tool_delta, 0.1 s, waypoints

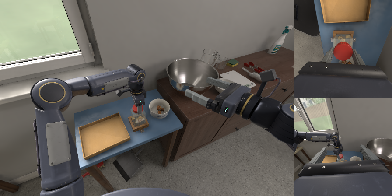R 174 280 332, -64 16 75, 76 8 64, 110. L -51 560 484, 0 100 -1, -33 0 94, 58. Base. Camera 707, 0 71 71, 100 0 0

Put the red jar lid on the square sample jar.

R500500500500500500500 L502501500499500474490 B500500500
